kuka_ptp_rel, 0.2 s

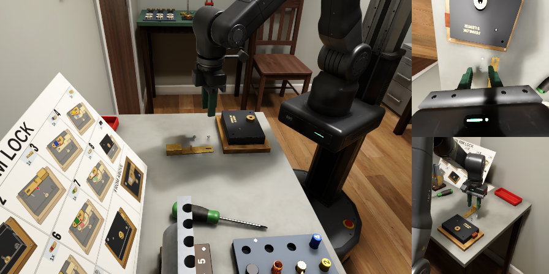R joints 4 35 90 0 55 12, 526 -101 106, 0 0 -100, 27 96 0, 36. Torso joints 415. Base. Camera 942 434 489, -50 -65 -58, -81 59 3

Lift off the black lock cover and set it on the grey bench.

PTP_REL {A1 -1.16, A2 -2.94, A3 5.11, A4 -0.08, A5 -2.16, A6 24.51}
GRIP(38.2)
